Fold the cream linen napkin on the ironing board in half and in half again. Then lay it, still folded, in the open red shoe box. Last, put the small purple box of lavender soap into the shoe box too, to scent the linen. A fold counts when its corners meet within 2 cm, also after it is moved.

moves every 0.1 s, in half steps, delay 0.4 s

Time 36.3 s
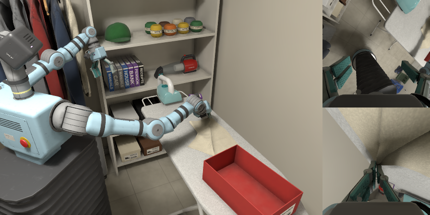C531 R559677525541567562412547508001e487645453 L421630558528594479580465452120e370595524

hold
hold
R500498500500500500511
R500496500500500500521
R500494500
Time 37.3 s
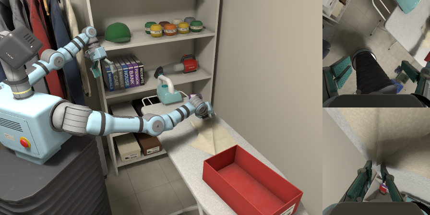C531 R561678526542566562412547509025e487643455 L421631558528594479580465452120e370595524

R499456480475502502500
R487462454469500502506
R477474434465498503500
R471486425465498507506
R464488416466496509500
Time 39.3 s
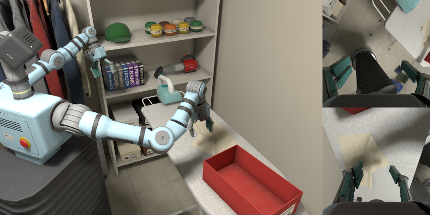C531 R540660468515597518407520469070e497633417 L421630558528593479580465452120e370595525

hold
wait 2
R487522506501504506487
R472544512502510514468
R461562518497514518500
R459566520493516517479
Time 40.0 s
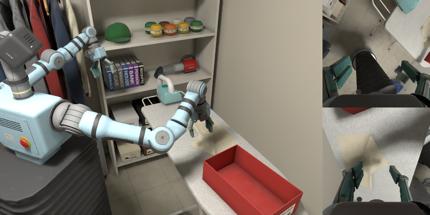C531 R539661468514598517407519468070e497633418 L421631558528594479580465452120e370595524

R469556516492512513500
R482542510493508507500
R491532505
R496528501
R498516500
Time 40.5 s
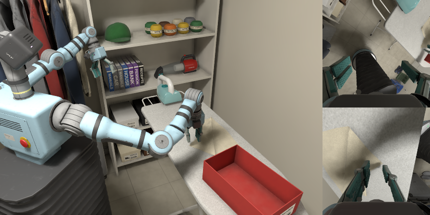C531 R531674472503599514403506478034e495639419 L421631558528594479580465452120e370595524

R500504498
hold
hold
R504504501
R508504501500500500491
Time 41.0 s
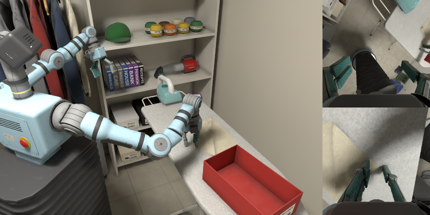C531 R530681472502599511402504481034e493644422 L421630558528594479580465452120e370595524

R512504502500500498500
R514504502501500496484
R510504501
R510504501500500498491
R510504501500500498492
R510504501500500498495
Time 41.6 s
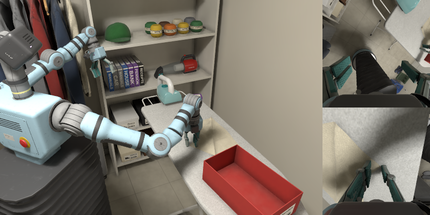C531 R531681473503599511402505481025e493644423 L421630558528593479580465452120e370595524

hold
R504504501500500500500
hold
hold
hold
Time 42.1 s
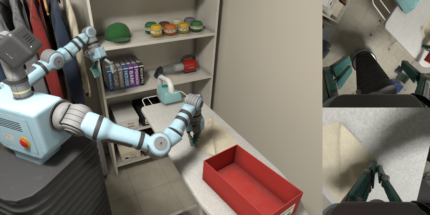C531 R533681473505599511402507481007e493644424 L421630558528593479580465452120e370595524

R504498499
R512480498504500501500
R519458497508500501500
R519450497508500501500
R514458498506500501500
R508476499
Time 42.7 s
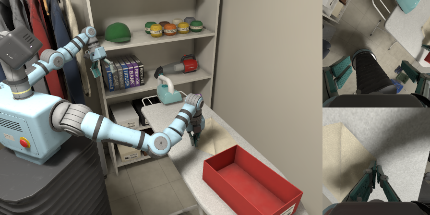C531 R534681473505599511402507481002e493644424 L421631558528593479580465452120e370595524

hold
hold
R508482499503506494500
R516462498506512489500
R529446496506520485500
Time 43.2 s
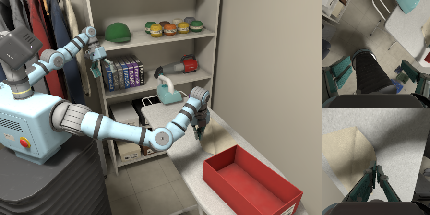C531 R538671473504599517402507481002e495639426 L421630558528594479580465452120e370595524

R543438494509524481500
R558444492509526481500
R570456490507528483500
R580474492507528483500
R586492493505528481500
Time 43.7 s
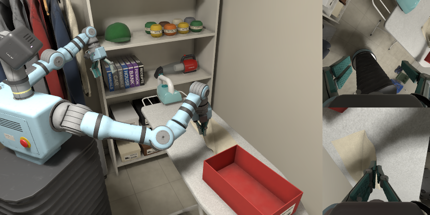C531 R543663472514597519402516492002e496636424 L421631558528594479580465452120e370595524

R584512490507528481500
R578526489511526481500
R570540490515524482500
R564550491517524482500
R552556492517522484500
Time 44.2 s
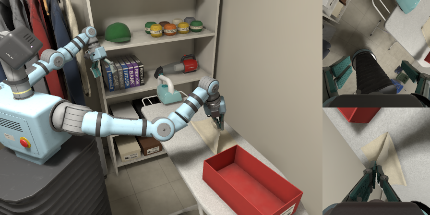C531 R563655470533592520406530518002e497631431 L421631558528594479580465452120e370595524

R539558496514518486500
R529554496512514490500
R521548497509510493500
R512542500505504495500
R506536501
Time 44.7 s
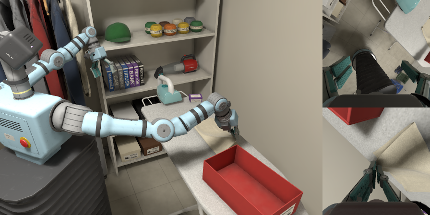C531 R578666467547585523415536539002e497632432 L421631558528594479580465452120e370595524

R502524500
hold
R500500500
hold
hold
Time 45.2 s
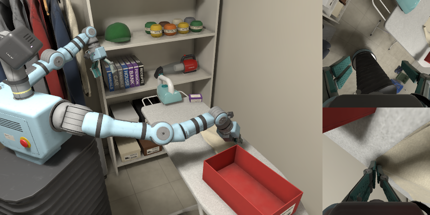C531 R583679467553581525420537548002e496636432 L421631558528594479580465452120e370595524

R500496500500500500511
R500494500500500500521
R500494500
R498494500500500500519
R498494500
R500490498
R504472499
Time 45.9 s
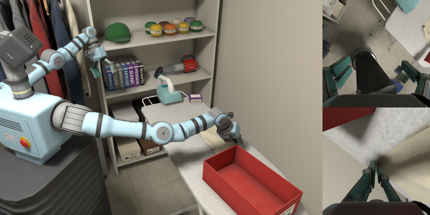C531 R583679467553581525420538548011e496636433 L421631558528594479580465452120e370595524

R506454499500498502503
R501458506494488501500
R494472515486476498504
R489484523481470495500
R484490524481470495503
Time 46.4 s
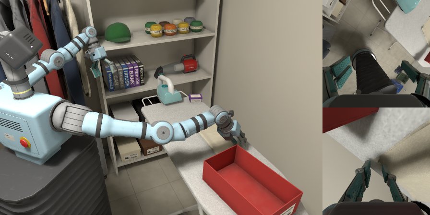C531 R584676467553581525420538548030e496635433 L421631558528594479580465452120e370595524

R484492524481470495500
R484492524481470495503
R482490524481468495500
R482490524481468495504
R482492524482468495500
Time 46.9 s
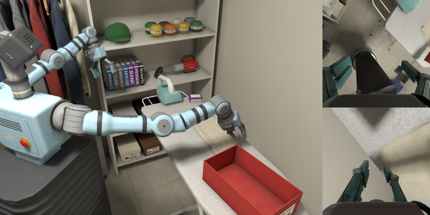C531 R582669470550583526414543528039e497630437 L421631558528594479580465452120e370595524

R482492524482468495503
R484492524482470495500
R482492526482468495503
R482492524483468493500
R482490524483468493504
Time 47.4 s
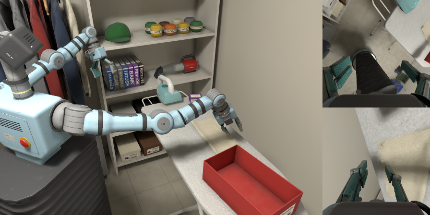C531 R577666478546585524414550490048e496630441 L421631558528594479580465452120e370595524

R482492524483468493500
R482492524483468493503
R482492524482468495500
R484490524484468496503
R482490524484466496500
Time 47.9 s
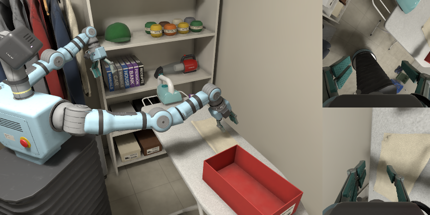C531 R573664484544587523425550457058e495630446 L421631558528594479580465452120e370595524

R482492524482466495504
R484492524483468493500
R482492524485468494503
R482492524485468494500
R482492524485468494504
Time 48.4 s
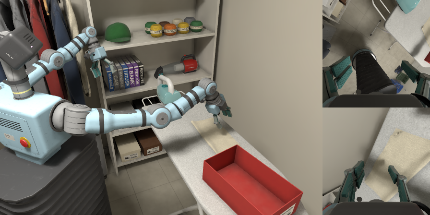C531 R569662491542588523445545429065e494629450 L421631558528594479580465452120e370595524

R482490524485466492500
R485490522485466492503
R484492524485466492500
R482492524487468492503
R483492522487468492500
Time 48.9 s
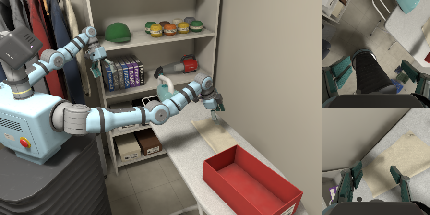C531 R565660496540589522469536412074e492628455 L421631558528594479580465452120e370595524

R484492524485468494504
R484490524485468494500
R482490524485468492500
R485492520487472492500
R487494516489476494503
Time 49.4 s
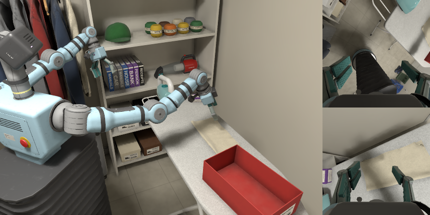C531 R560658503541589522501524403083e490629459 L421631558528594479580465452120e370595524

R492496511492482497500
R495498505496490497500
R497498504
Le500508500
R500500500500500500500
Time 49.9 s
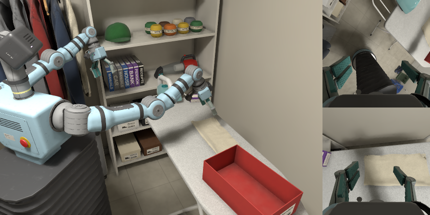C531 R556656509540589522532508406090e488627463 L421631558528594479580465452120e370595524

hold
hold
hold
hold
hold
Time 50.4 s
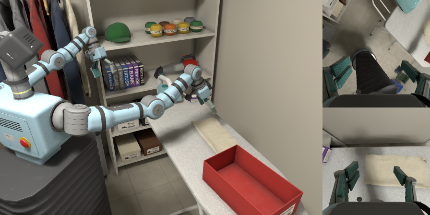C531 R555655510540589522537506407090e488627464 L421631558528594479580465452120e370596525

hold
R513506480498502500495
R526514459496506499486
R539522439498508500500
R549528426500508500488
R552528421502510500500
R553528419504510499489
R553528419507508495500
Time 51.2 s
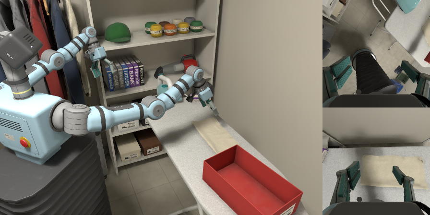C531 R557656507541589521536505407085e489627462 L421631559528593479580465452120e370595525

R553526419508508489490
R551528419508510485500
R545526426506510485496
R535520444502508486500 Le500508500
R524512463498506488500
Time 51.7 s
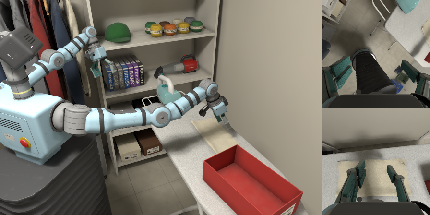C531 R572665485543588519528508404057e494628449 L421631558528593479580465452120e370595524

R513506482
R503500494
R498498500500500498500
hold
hold
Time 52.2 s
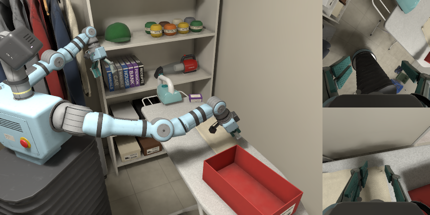C531 R583671468555582519521508403045e496634435 L421631558528594479580465452120e370596525

R500500500
hold
hold
hold
hold
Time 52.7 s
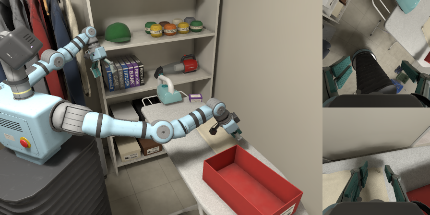C531 R583671467556581519521508403045e496635433 L421631558528594479580465452120e370595525

R500502498497494495500
R501504496494488489500
R499506494490480484500
R499508492489476482500
R501508492487474480500
R501508494489476482500
R499512496492482489500
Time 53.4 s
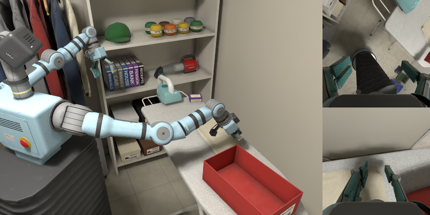C531 R583671467557580519524506403045e496637431 L421631558528594479580465452120e370595524

R499514496495490493500
R505516495
R511514494
R518508490
R520502487
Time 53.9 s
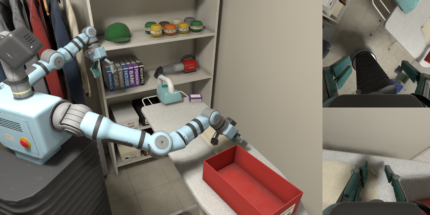C531 R583674465566572524544489411045e495641420 L421631558528593479580465452120e370595524

R522500485
R522500485
R522498487500500498500
R520496487
R514486488
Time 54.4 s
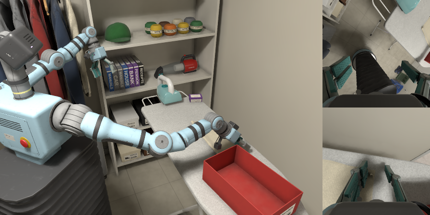C531 R587677463566571525546488412045e495641423 L421631558528594479580465452120e370595524

R503476492500502502508
R489470504501504508500 Le500508500
R476472515504508513514
R471476520504510515500
R473482518502510514500
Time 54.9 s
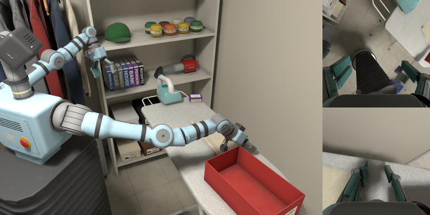C531 R592676460566571525546488412045e496637428 L421631559528594479580465452120e370595524

R484490514502506510500
hold
hold
hold
R487498520501500506497
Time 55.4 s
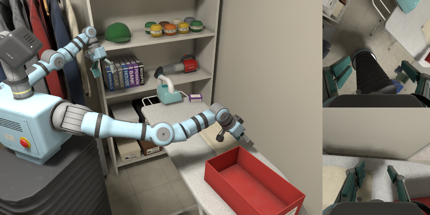C531 R587669463560577522541494409060e497635429 L421631558528594479580465452120e370595525

R473498545504500513492
R462500565502500516500
R454502576499502518495
R449502585502502516500
R447500587504500515495
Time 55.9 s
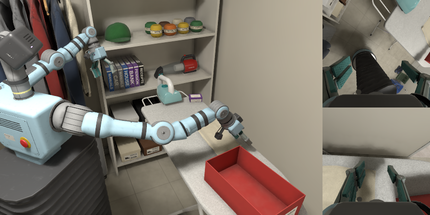C531 R586669464558578522540496409060e497634431 L421631558528594479580465452120e370595525

R447500585506500511500
R447502585507502507496
R447504585505502505500 Le500508500
R447502583504502503495
R445502587504502503500
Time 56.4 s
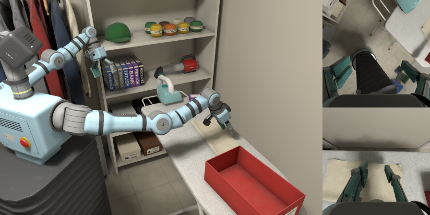C531 R575670483547585523539504408045e494633446 L421631558528594479580465452120e370595524

R449504583504502503495
R457514574507504505500
R467526560511506508500
R482530538509504507500
R493532519507502505500
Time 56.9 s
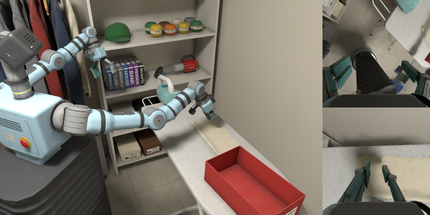C531 R560670506543587526537509408032e488636458 L421631558528594479580465452120e370595525

R499528506
R500526500
R500516498
hold
hold
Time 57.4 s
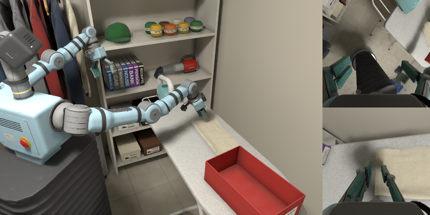C531 R551677523539587530532517407027e484635467 L421631558528594479580465452120e370595524

hold
R501504496494500499500
R503504492490500499491
R503504490498500500500 Le500508500
R504504486506500501473
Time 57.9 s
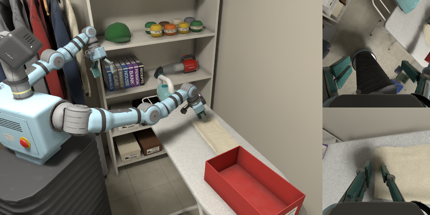C531 R551680523539587531533518407026e483636466 L421631558528593479580465452120e370595524

R507504483510500503500
R508504485510500503500
R506504489508500503500
hold
R500502498502500500500
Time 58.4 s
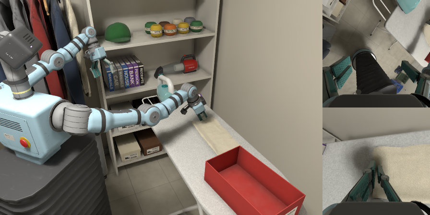C531 R552680521539587531533518407000e484637465 L420631559529593479580465452120e370596525

hold
hold
R503498496
R506480487498496500500
R509460477496494499500 Le502508500
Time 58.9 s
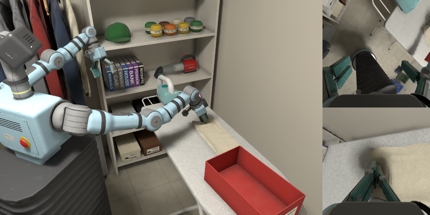C531 R552680519538586536532524408000e485640461 L421631558528593479580465452120e370595524

R510456473494494499500
R508462475496494497500
R504476486498496498500
hold
R500500500
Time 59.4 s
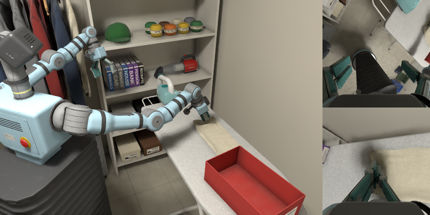C531 R554675516537586535535522409000e487639459 L421631558528594479580465452120e370595525

hold
R500500502500500500511
R497502508498502500500
R491506517496504499528
R488510527492506497500
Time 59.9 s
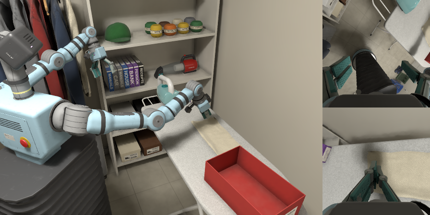C531 R555671514537586535537520410000e488638458 L421631558528594479580465452120e370595525

R487512532492506497512
R488514527494504497500
R491514517496502497500
R497516508
R499518504
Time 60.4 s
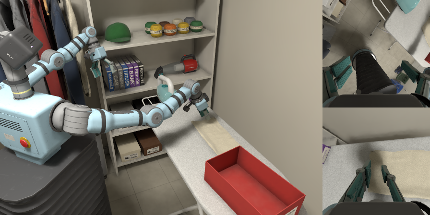C531 R553673518539587530535517408030e486636462 L421630558528594479580465452120e370595525

R498522502
R500522500
R500514500
hold
hold
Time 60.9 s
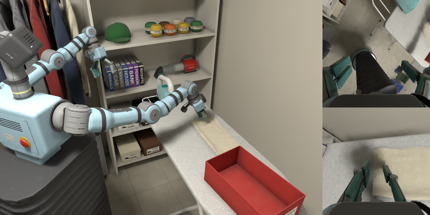C531 R552678521540587527533514407036e483635467 L421631558528594479580465452120e370595525

hold
R501504496496502499500
R503506492494502499491
R504506488500500502500
R504504486506500503483
R507506483508500503500
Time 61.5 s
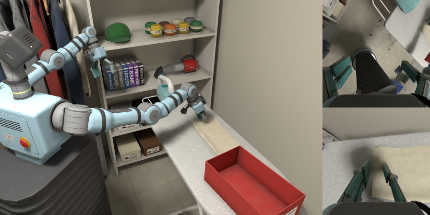C531 R552680521540587528534514407036e483636467 L421630558528594479580465452120e370595525

R507506483510500503490
R507504483510500503482
R506504485510500503500
R506504489506500503500
hold
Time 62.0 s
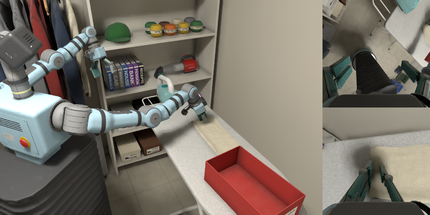C531 R552680519539587531533518407016e484638464 L421631559529593479580465452120e370595525

hold
hold
hold
R503502496500500500500
hold
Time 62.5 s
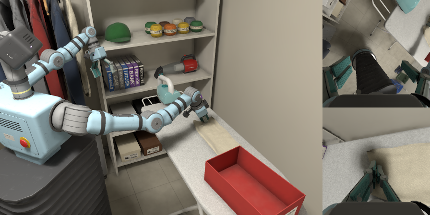C531 R553680517537586536533525409001e486641459 L421630558528593479580465452120e370595524

hold
hold
hold
hold
R503488490496500499500
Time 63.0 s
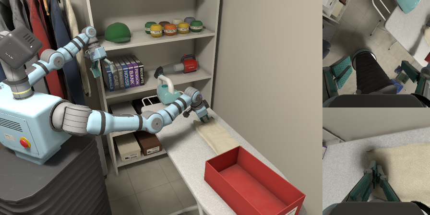C531 R553680517537586537533525409001e486641458 L421631558528593479580465452120e370595524

R507472479494498497500
R510460473494494497500
R508456473494494497500
R507462477496496497500
R507470483498496500500
R503484490
R500494498
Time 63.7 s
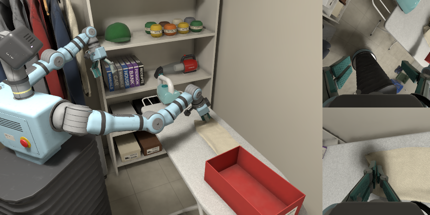C531 R555675513537586534535522409001e488640457 L421631558528594479580465452120e370595524

hold
hold
hold
hold
R492510511498502498500
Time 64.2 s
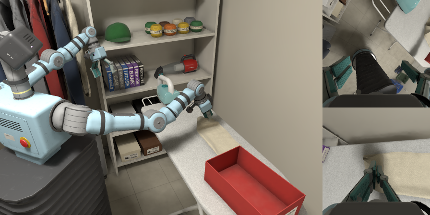C531 R556669509537587534537520409001e489638455 L421631558528594479580465452120e370595524

R487520522496504497500
R484526526496506499500
R482524526498506500500
R484524524498504500500
R489524519498502500500
R492522513
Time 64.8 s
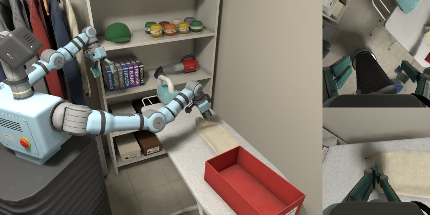C531 R555671512538587532536518408001e488639457 L421630558528594479580465452120e370595524

R495518509500500500515
R495510507
R495500507500500498531
R497494508
R497492508500500500516
